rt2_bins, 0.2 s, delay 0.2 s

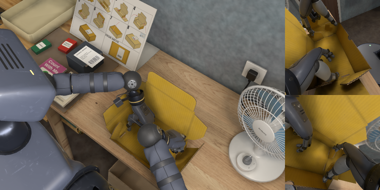R 434 -129 82, -10 -9 -99, 98 -16 -9, 96, tips 15 -12 123, 24 106 124, 6 105 125, -10 40 66, -21 39 59. L 442 25 23, -32 13 -94, -9 98 17, 52, tips 15 -14 124, 25 -86 126, 6 -76 123, -10 -40 66, -22 -39 60. Base. Camera -30 -393 1116, 46 38 -80, 64 -77 1

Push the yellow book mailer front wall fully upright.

0 128 128 128 128 128 128 0 128 128 128 128 128 128 128 129 128 128 128 128 128 128 128 126 127 127 130 110 142 115 128 128 128 128 129 128 128 126 128 128 128 128 128 128 128 128 128 128
